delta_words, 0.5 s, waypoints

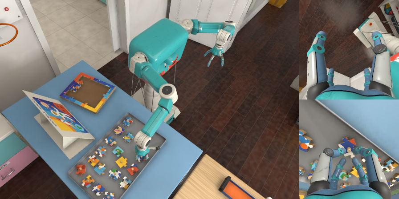R 12 1215 455, 0 100 1, -74 1 -67, 26, tips 0 -20 123, 20 0 123, 0 20 123, -20 0 123. L 517 1066 1120, 0 100 0, -65 0 -76, 126, tips 0 73 123, 73 0 123, 0 -73 123, -73 0 123. Base. Camera 1277, 4 82 58, 100 -5 0

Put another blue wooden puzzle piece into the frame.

R left 1 down 18 near 1 tipaway 0 open 1t500500500i500500500m500500500r500500500 B500500500
